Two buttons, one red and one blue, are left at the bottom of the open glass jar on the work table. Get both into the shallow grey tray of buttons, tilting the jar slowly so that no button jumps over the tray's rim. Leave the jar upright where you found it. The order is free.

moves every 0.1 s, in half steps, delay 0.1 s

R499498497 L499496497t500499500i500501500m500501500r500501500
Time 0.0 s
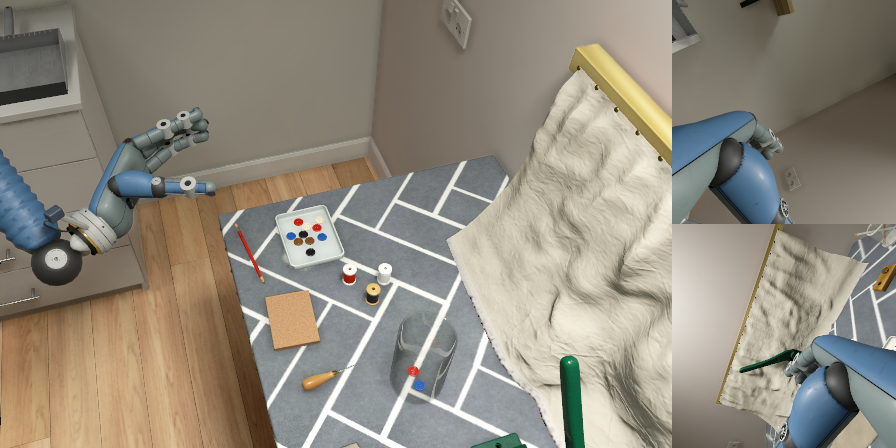C550 R510693276505492600595532498154t526483696i537667699m507668700r478668694e464599165 L437703459595484526526502404154t527517696i537333698m507332700r478331694e314660458

L506498492501502503500t500496501i500504501m500505500r500505500
L518500484501506507500i500505501
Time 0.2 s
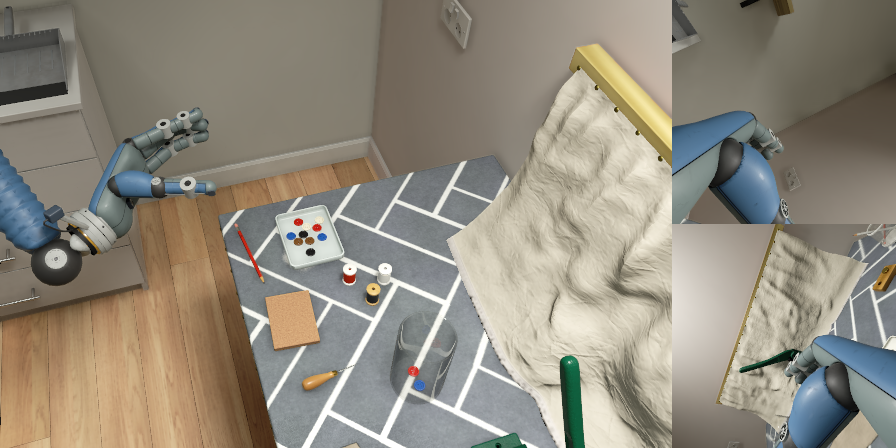C550 R510693277505493600595532498154t526483696i537667699m507668700r478668694e464599165 L437703459596485525526502403154t527515697i537336699m507335699r478335694e314660458

L537502470501512512500t500496501m500500501r500504500
L556506457501518518500m500502500
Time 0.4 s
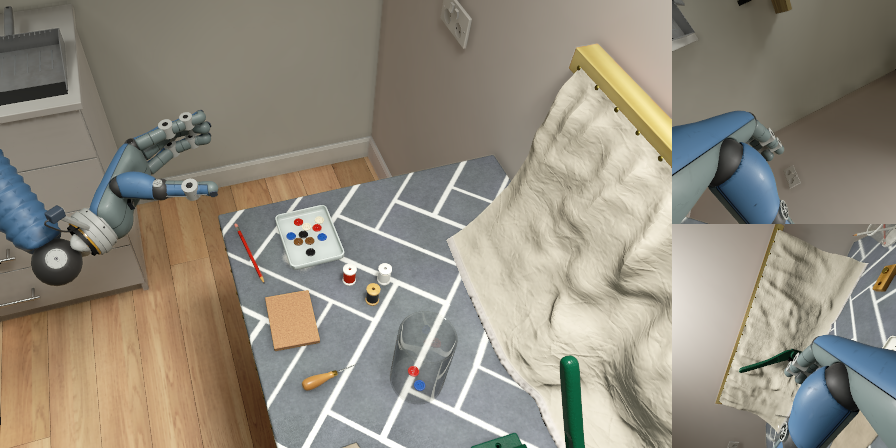C550 R510693277505493600595532497154t526483696i537667699m507668700r478668694e464599165 L440704457597487523523503403150t527514697i537338700m507336700r478336694e314660458

L573510443503524523500
L587512431503528528500
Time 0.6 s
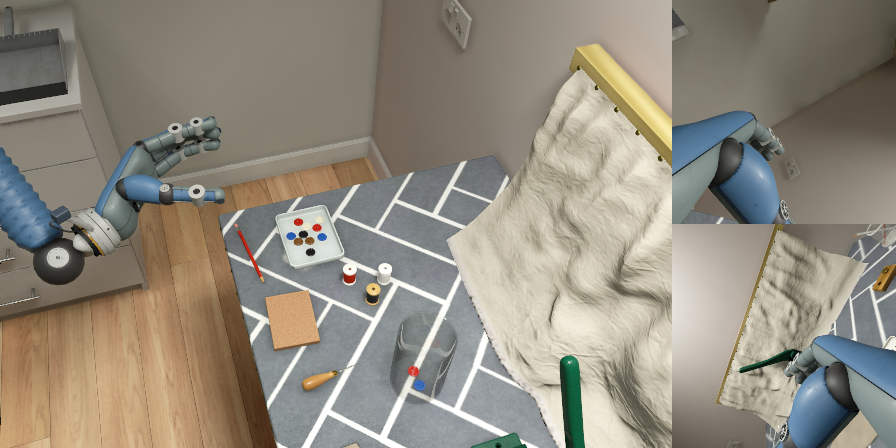C550 R510693276505493600595532497154t526483696i537667699m507668700r478668694e464599165 L445705453598493517517505402148t527512698i537338700m507337700r478337694e315659458

L596516424504532530500
L600518421504532530500
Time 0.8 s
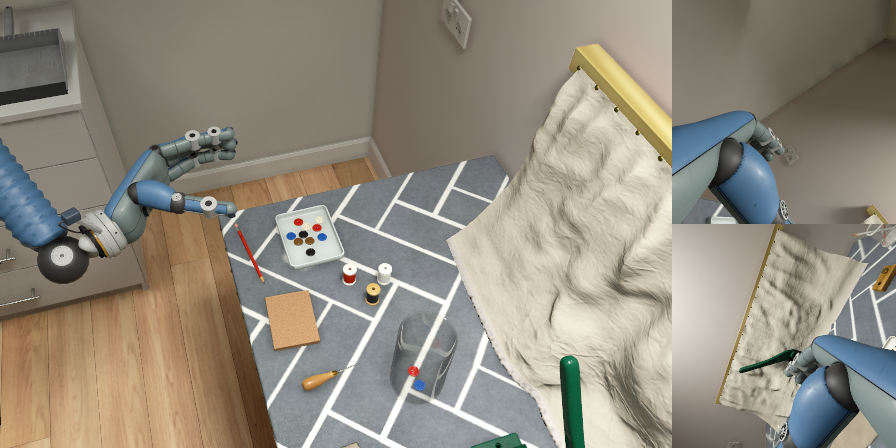C550 R511693276505493600595532497154t526483696i537667699m507668700r478668694e464599165 L454707447600501509509507401148t527512698i537338700m507338699r478337694e318659459

L603520420504532530500
L603520419504532530500e548502501
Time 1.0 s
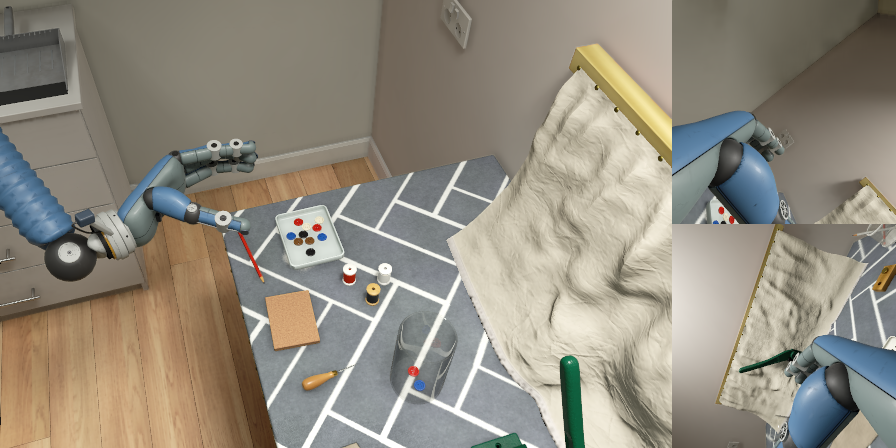C550 R511693276505493600595532497154t526483696i537667699m507668700r478668694e464599165 L462710440600509500499508400148t527512698i537338700m507338699r478337694e321659459

L603522419504530530500
L603524419504530530500
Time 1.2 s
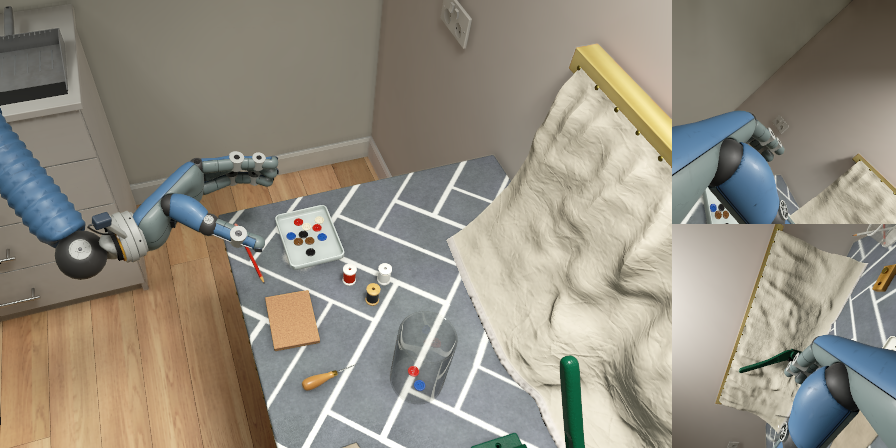C550 R511693276505493600595532497154t526483696i537667699m507668700r478668694e464599165 L473713431598519489487509401148t527512698i537338700m507338699r478337694e325659459

L603526419504530530500
L603526420505530528500
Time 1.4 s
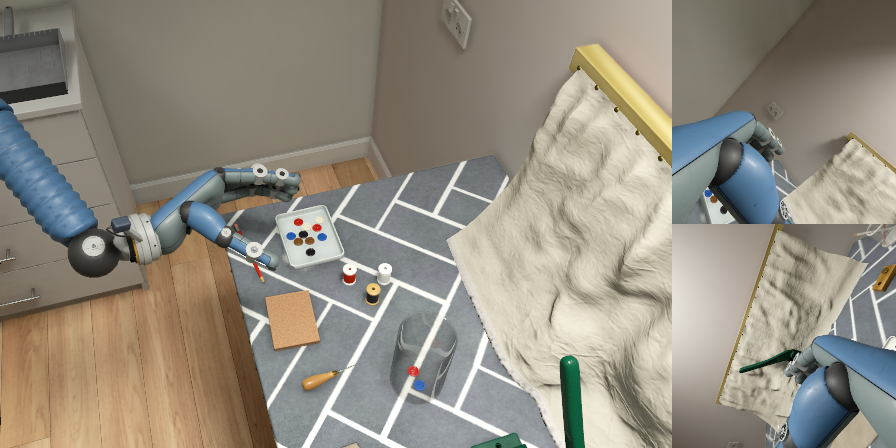C550 R511693276505493600595532497154t526483696i537667699m507668700r478668694e464599165 L482716424594527481478508403148t527512698i537338700m507338699r478337694e331659459

L604528421503528528500
L604532421503526528500
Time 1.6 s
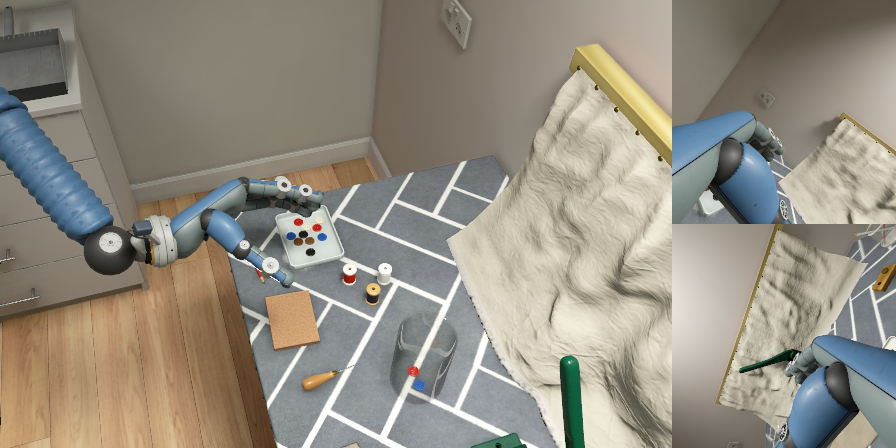C550 R511693276505493600595532497154t526483696i537667699m507668700r478668694e464599165 L490719418590534474470507405148t527512698i537338700m507338699r478337694e337658458

L604534423503526528500e603494484
L603538425506526527500e607492479
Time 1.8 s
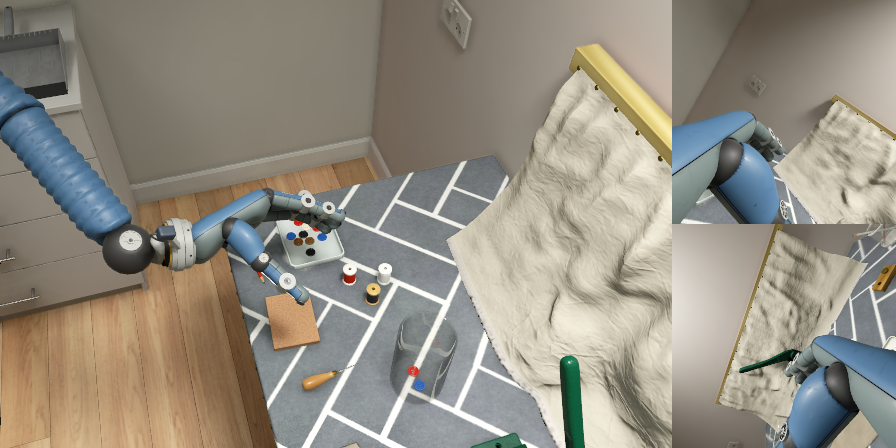C550 R511693276505493600595532497154t526483696i537667699m507668700r478668694e464599165 L497722413587539469464506407148t527512698i537338700m507338699r478337694e345658457

L599538430505524524500e607492475
R496496498 L591538437504520521500e607492470
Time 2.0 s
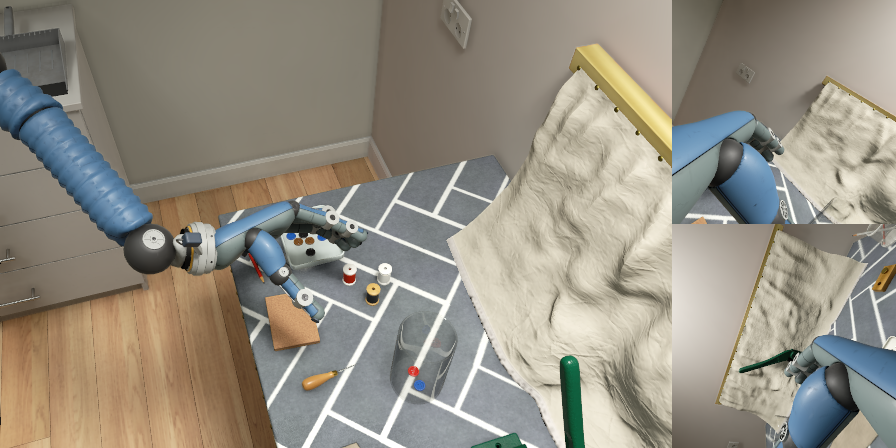C550 R511693276505493600595532497154t526483696i537667699m507668700r478668694e464599165 L505726406581546463457504410148t527512698i537338700m507338699r478337694e353657456

L578536447503516519500e596492470
L565532456504512515500e585498470
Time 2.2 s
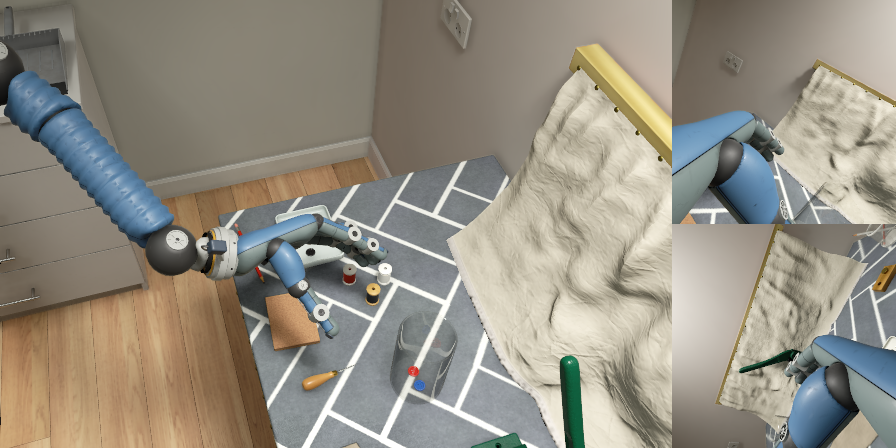C550 R511693276505493600595532497154t526483696i537667699m507668700r478668694e464598165 L512730401576550459451502413148t527512698i537338700m507338699r478337694e361656454

L548526466504508511500e568496475
L534518478e553504478
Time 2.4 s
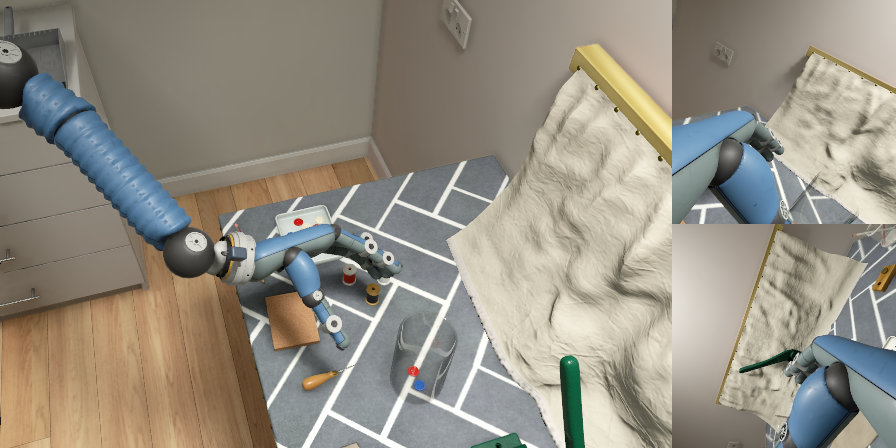C550 R510693276505493600595532497154t526483696i537667699m507668700r478668694e464598165 L518733397572554456448500415148t527512698i537338700m507338699r478337694e366656452

L519512486501502503500
L509504495
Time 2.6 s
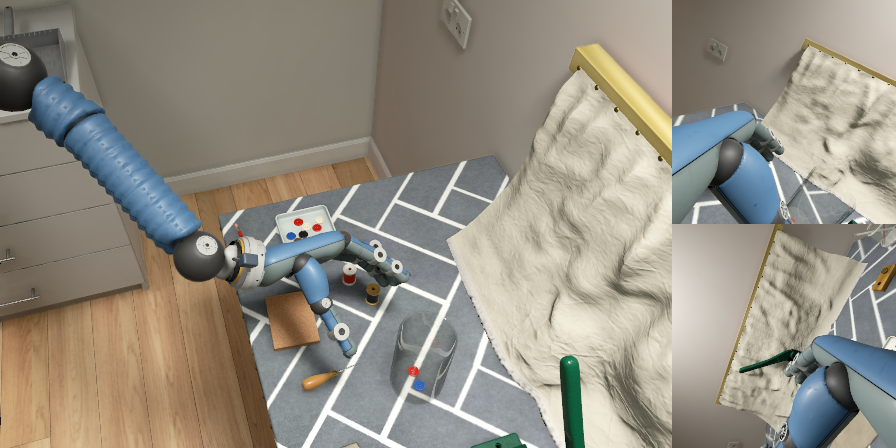C550 R510693276505492600595532497154t526483696i537667699m507668700r478668694e464598165 L519734397572554456448500415148t527512698i537338700m507338699r478337694e369656450

hold
hold
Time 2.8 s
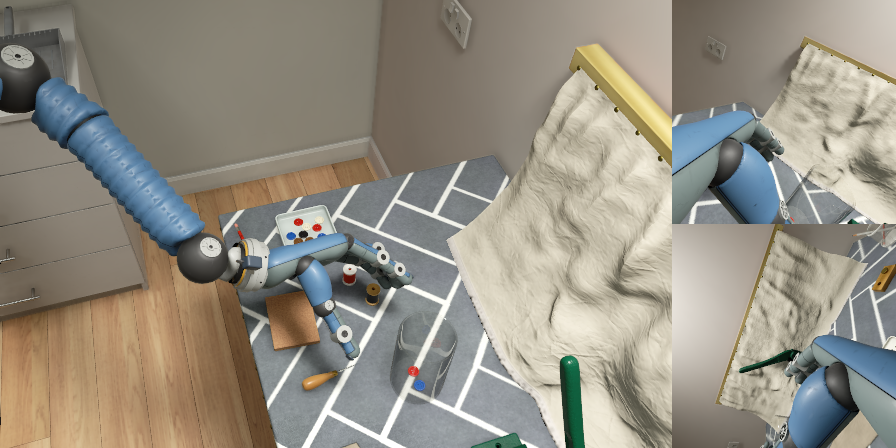C550 R510693276505492600595532497154t526483696i537667699m507668700r478668694e464598165 L520735396572554456448500415148t527512698i537338700m507338699r478337694e370656450

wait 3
L496494500
hold
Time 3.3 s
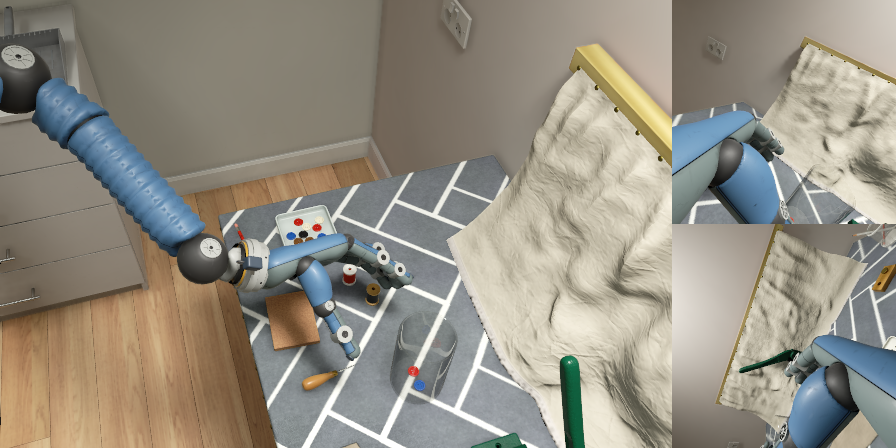C550 R510693276505492600595532497154t526483696i537667699m507668700r478668694e464598165 L520735396572554456448500415148t527512698i537338700m507338699r478337694e370656450

hold
hold
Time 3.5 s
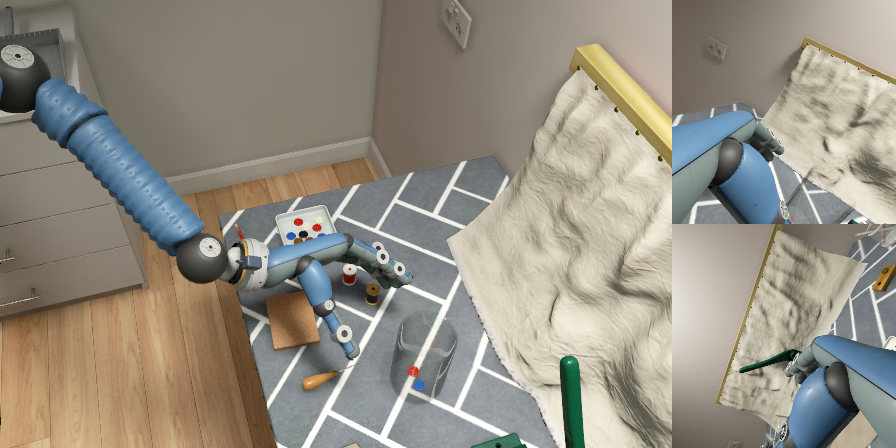C550 R510693276505492600595532498154t526483696i537667699m507668700r478668694e464598165 L519734396572554456448500415148t527512698i537338700m507338699r478337694e369656450

L499498497i500501500m500501500r500501500
L507504494t500494500i500505500m500505500r500505500
L519510486i500505500
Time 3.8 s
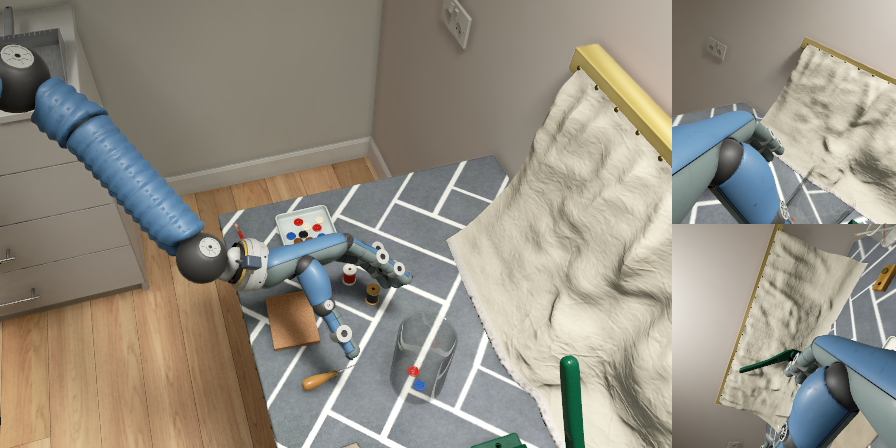C550 R510693276505492600595532498154t526483696i537667699m507668700r478668694e464598165 L520735396572554456448500415145t527511698i537340700m507339699r478338694e370656450

L534520478t500495500i500505500m500505500r500505500
L548530471t499495500i500505500m500505500r500505500
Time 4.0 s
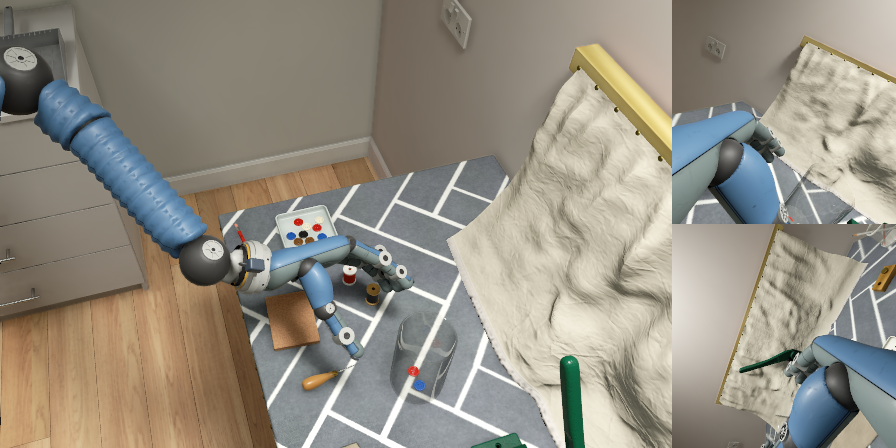C550 R510693276505493600595532497154t526483696i537667699m507668700r478668694e464598165 L523737394571554456447500415136t527506698i537345700m507343699r478342694e372657449

L559542460501500503500t499494500i500505500m500505500r500505500
L568548455i500505500m500505500r500505500
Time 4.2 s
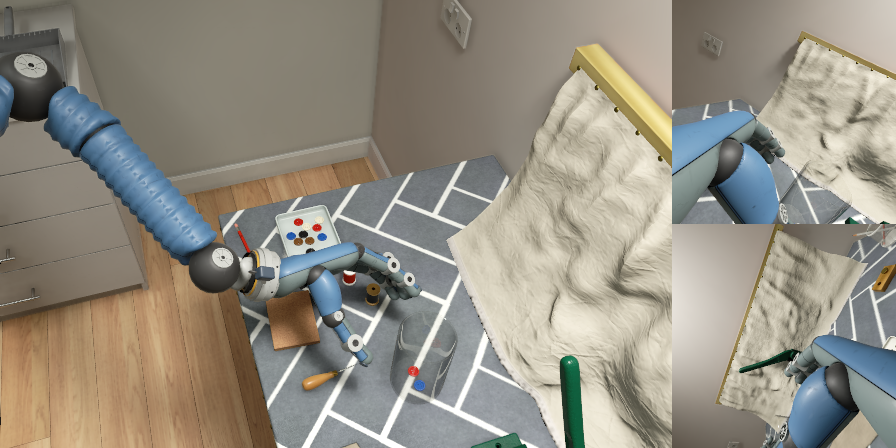C550 R510693276505493600595532497154t526483696i537667699m507668700r478668694e464598165 L527740392571554456447500415130t526503698i537348700m507346699r478345694e378659446

L568548455t500495500i500505500m500505500r500505500
L562544457t500495500i500505500m500505500r500505500
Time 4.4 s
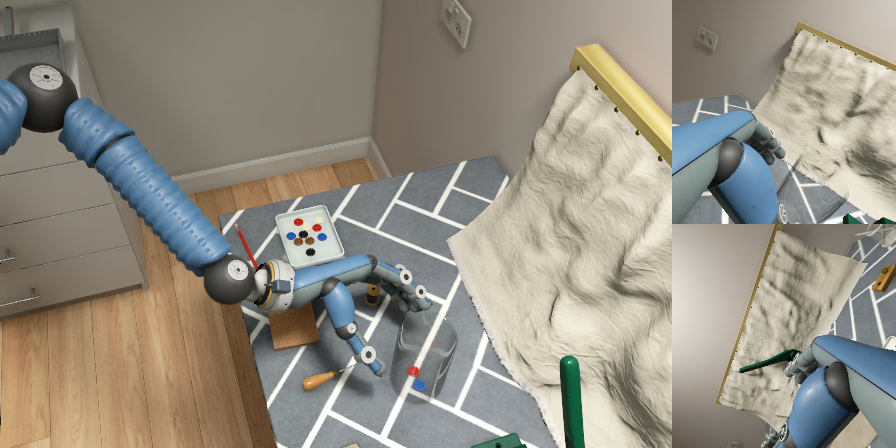C550 R511693276505493600595532497154t526483696i537667699m507668700r478668694e464598165 L534745388570555455447499415122t526499698i537352700m507350699r478349694e384662442

L550538465t500495500i500505500m500505500r500505500
L539530471501498498500t500495500i500505500m500505500r500505500e551538454
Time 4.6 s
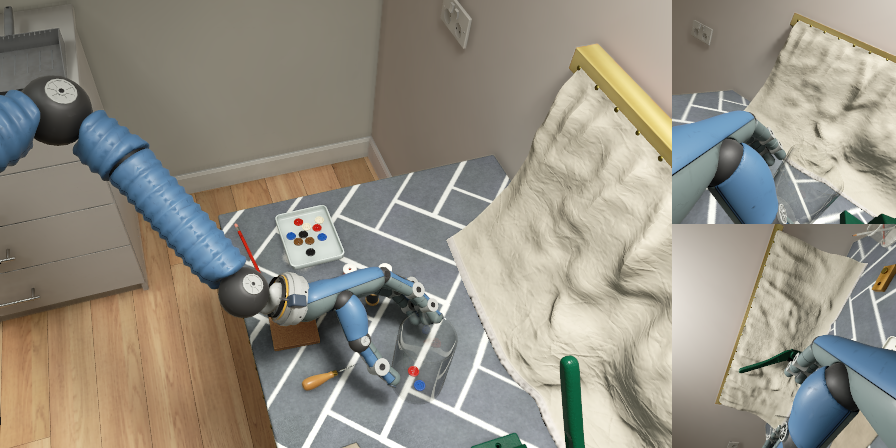C550 R511693276505493600595532497154t526483696i537667699m507668700r478668694e464598165 L538748385570555455447499415117t526496698i537354700m507352699r478351694e389664438

L529520480t500495500i500505500m500505500r500505500e535532465
L519514486t500495500i500505500m500505500r500505500
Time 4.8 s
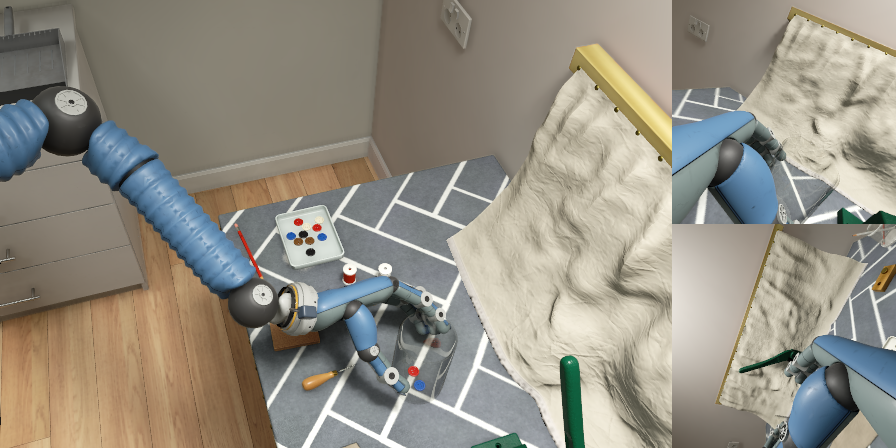C550 R511693276505492600595532497154t526483696i537667699m507668700r478668694e464598165 L541750383571555456447500415112t526494698i537357700m507355699r478354693e392667435

R497496501 L510506491t500495500i500505500m500505500r500505500
Lt500496500i500505500m500505500r500505500
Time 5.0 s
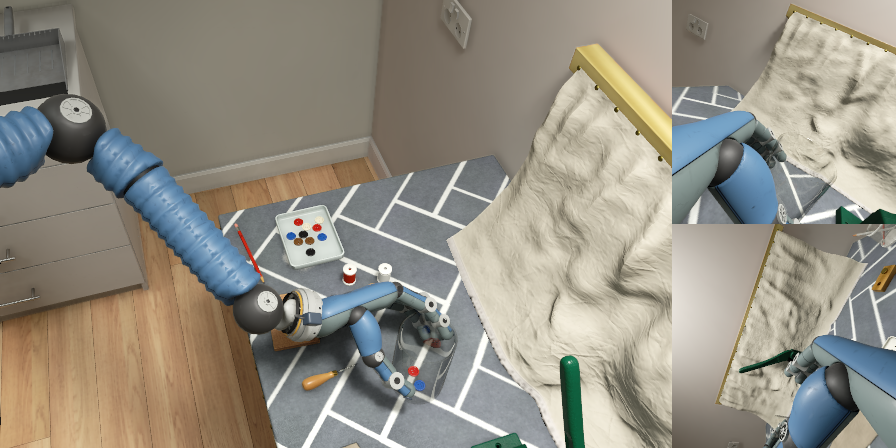C550 R511693276505492600595532497154t526483696i537667699m507668700r478668694e464598165 L542751382571555456447500415105t526491698i537361700m507359699r478358693e393668434

Lt500501500i500505500m500505500r500505500
Li500505500m500505500r500505500
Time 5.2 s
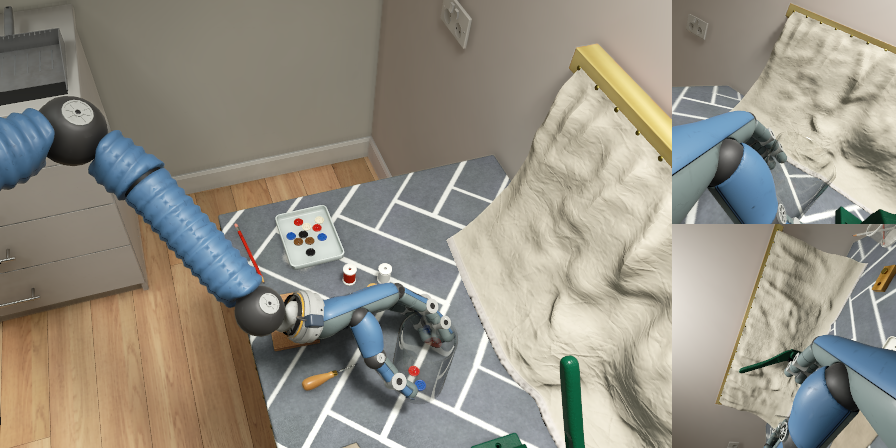C550 R511693276505492600595532497154t526483696i537667699m507668700r478668694e464598165 L543751382571555456447500415102t526490698i537363700m507361699r478360693e394668434

Li500505500m500505500r500505500
Li500505500m500505500r500505500
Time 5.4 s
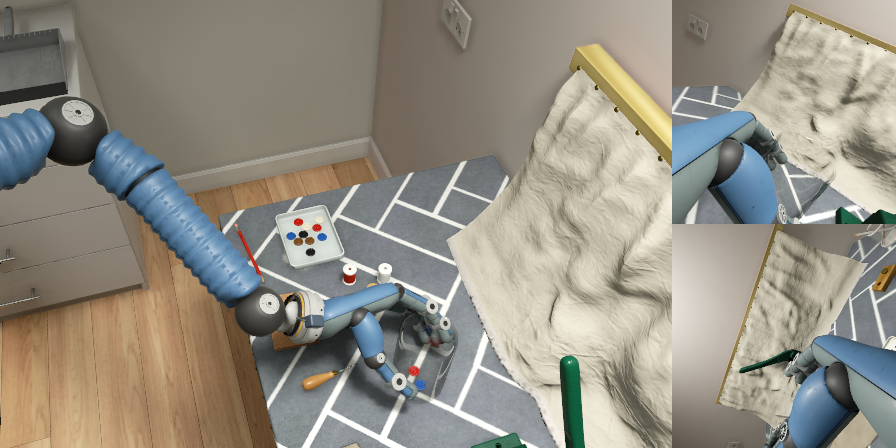C550 R511693276505492600595532497154t526483696i537667699m507668700r478668694e464598165 L543751382571555456447500415100t526492698i537366700m507364699r478364693e394668434

Li500505500m500505500r500505500
Li500505500m500505500r500505500
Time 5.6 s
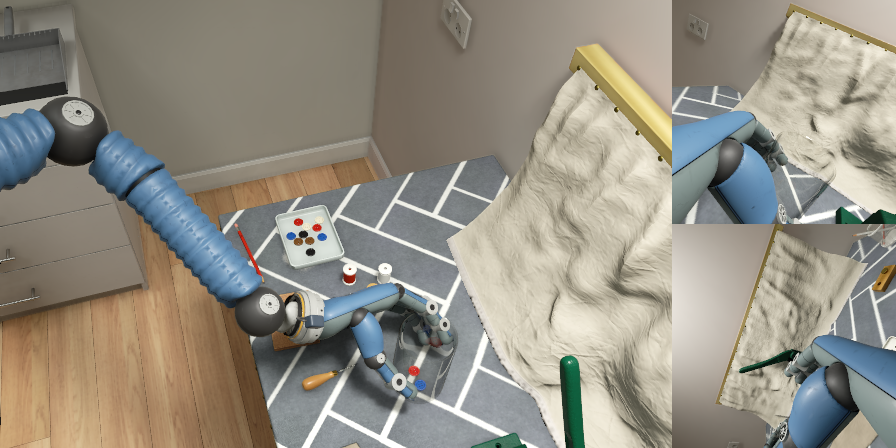C550 R511693276505492600595532497154t526483696i537667699m507668700r478668694e464598165 L543751382571555456447500415098t526492698i537369700m507367699r478367693e394668434

Li500505500m500505500r500505500
Li500505500m500499500r500505500
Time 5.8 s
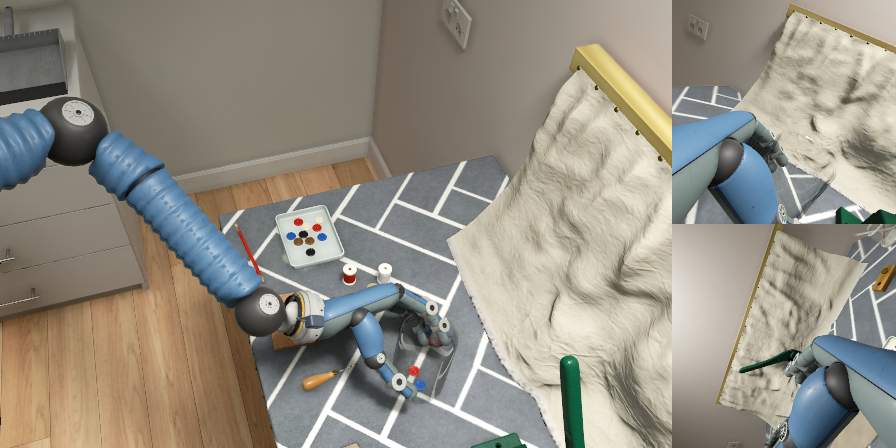C550 R511693276505492600595532497154t526483696i537667699m507668700r478668694e464598165 L543751382571555456447500415095t526492698i537373700m507370700r478370693e394668434

Li500505500r500505500
Lt500498500i501500500m500501500r500506500
